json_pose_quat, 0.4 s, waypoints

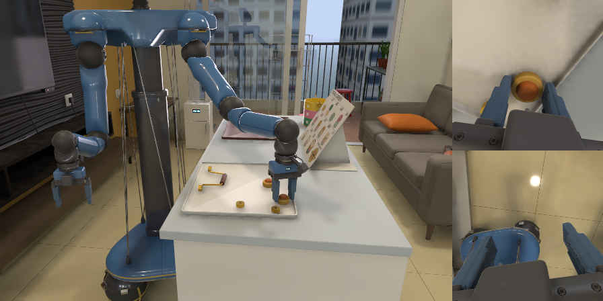R 451 -272 788, 5 0 -100, 0 -100 0, 94. L 670 435 848, 0 0 -100, -8 100 0, 45. Base. Camera 1609 79 1361, -93 16 -34, 18 98 -1
{"right": {"position": [0.451, -0.272, 0.788], "rotation": [0.001, 1.000, 0.001, 0.025], "gripper": 0.094}, "left": {"position": [0.670, 0.435, 0.848], "rotation": [0.000, -0.041, 0.999, -0.001], "gripper": 0.045}, "base": [0.000, 0.000, 0.000]}

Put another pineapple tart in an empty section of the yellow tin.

{"left": {"position": [0.669, 0.435, 0.848], "gripper": 0.039}}
